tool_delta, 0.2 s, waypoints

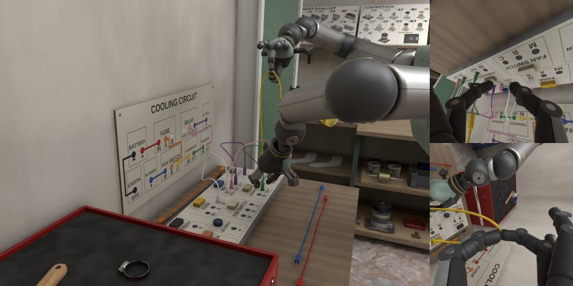R 159 90 985, -37 42 -83, -18 -91 -38, 0, tips 0 -9 129, 23 77 145, 0 5 132, -23 77 145. L 148 413 946, -17 83 53, -90 9 -43, 23, tips 0 21 145, 23 -102 130, 0 -20 147, -23 -102 129. Base. Camera 544, 0 29 96, 100 -1 0

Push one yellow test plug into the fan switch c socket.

R500500500t500508495i500500500m500486491r500500500 L494500516500500500499t500500499i500500500m500500500r500500500
